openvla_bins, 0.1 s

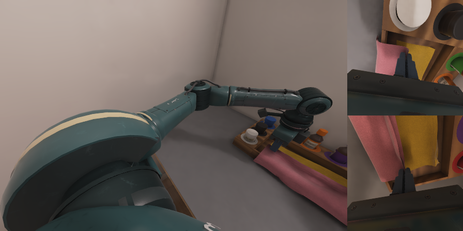R 505 218 305, 8 78 62, 83 -40 39, 3. L 389 123 445, 10 77 63, 82 -42 39, 3. Base. Camera 423, 0 -81 -58

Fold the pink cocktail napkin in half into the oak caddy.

137 128 135 129 129 127 7 137 129 135 129 128 128 7 128 128 128
